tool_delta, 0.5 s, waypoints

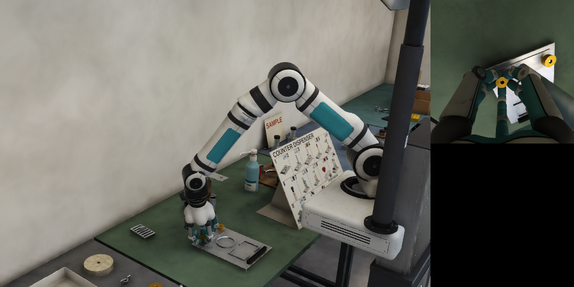R -15 908 1425, 12 98 17, 94 -6 -34, 19, tips 0 -17 147, 17 -5 146, 10 14 146, -11 14 146, -18 -6 146. Base. Camera 943, 1 37 93, 100 -3 0

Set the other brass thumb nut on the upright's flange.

R499503501499501500485t500511495i486502493m493487492r509486491l512506494 B500500500
